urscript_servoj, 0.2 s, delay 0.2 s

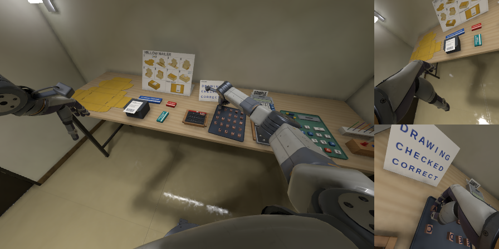R joints 64 36 -60 51 -146 65 -120, 735 -432 20, 0 0 -100, 74 -67 0, 7, tips 15 30 125, 16 60 126, 6 44 74, -10 40 66, -22 39 60. L joints 65 57 -42 121 61 -97 49, 518 260 257, 0 0 -100, -100 0 0, 96, tips 15 12 123, 21 -106 124, 4 -106 125, -13 -107 122, -28 -104 102. Torso joints 641. Base. Camera 127 -21 573, 66 -18 -73, -26 -96 0
servoj([1.1100, 0.6238, -1.0520, 0.8825, -2.5558, 1.1424, -2.0957]) # right
rq_move(236) # right
set_thumb([0.015, 0.030, 0.125]) # right
set_index([0.016, 0.060, 0.126]) # right
set_middle([0.006, 0.044, 0.074]) # right
set_ring([-0.010, 0.040, 0.066]) # right
set_little([-0.022, 0.039, 0.060]) # right
servoj([1.1370, 0.9957, -0.7289, 2.1182, 1.0621, -1.7003, 0.8516]) # left
rq_move(0) # left
set_thumb([0.015, 0.012, 0.123]) # left
set_index([0.021, -0.106, 0.124]) # left
set_middle([0.004, -0.106, 0.125]) # left
set_ring([-0.013, -0.107, 0.122]) # left
set_little([-0.028, -0.104, 0.102]) # left
set_torso([0.641])
set_base([0.000, 0.000, 0.0000])

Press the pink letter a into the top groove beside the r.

servoj([1.1264, 0.6513, -1.0233, 1.0152, -2.5588, 1.2501, -2.0934]) # right
rq_move(255) # right
set_thumb([0.016, 0.047, 0.119]) # right
set_index([0.018, 0.042, 0.119]) # right
set_middle([0.006, 0.044, 0.070]) # right
set_ring([-0.010, 0.040, 0.062]) # right
set_little([-0.021, 0.040, 0.056]) # right
servoj([1.1361, 0.9969, -0.7285, 2.1187, 1.0624, -1.6994, 0.8515]) # left
set_base([0.000, 0.000, -0.0001])
